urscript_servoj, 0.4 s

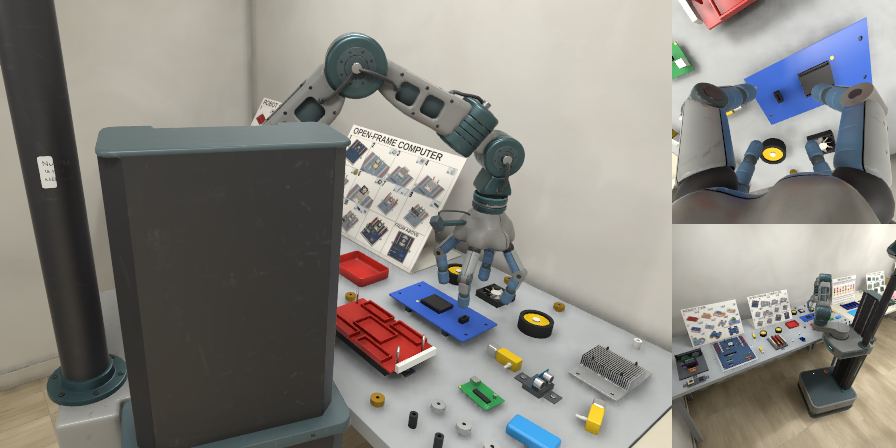R joints 29 80 36 89 0 55 -56, 59 -495 94, 0 0 -100, 60 -80 0, 101, tips 0 -60 158, 60 0 157, 0 60 157, -60 0 157. Torso joints 584. Base. Camera -619 73 558, 86 -35 -39, -36 -93 5
servoj([0.5117, 1.3987, 0.6218, 1.5525, -0.0011, 0.9675, -0.9800])
rq_move(94)
set_thumb([0.000, -0.060, 0.158])
set_index([0.060, 0.000, 0.157])
set_middle([0.000, 0.060, 0.157])
set_ring([-0.060, 0.000, 0.157])
set_torso([0.584])
set_base([0.000, 0.000, 0.0000])

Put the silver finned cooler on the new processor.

set_thumb([0.000, -0.061, 0.158])
set_middle([0.000, 0.060, 0.158])
set_base([0.020, -0.002, -0.2386])
